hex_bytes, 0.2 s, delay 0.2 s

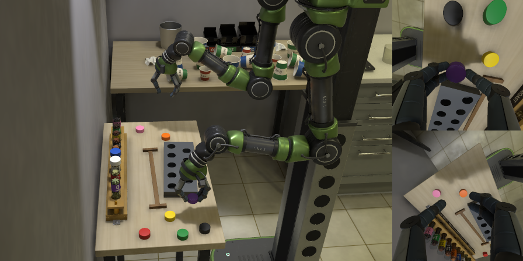R -82 911 1687, 0 100 0, 95 0 -32, 43, tips 0 -31 146, 12 30 146, -12 30 146. L 33 1041 1191, 0 100 0, -96 0 -28, 27, tips 0 21 144, 12 -24 146, -12 -23 147. Base. Camera 1984, 2 54 84, 100 -4 0

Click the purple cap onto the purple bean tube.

7FE7FC802800800800A768008008008008008008008008007799FF6EF81B7F57E4E5A800800800800800800800800800800800800
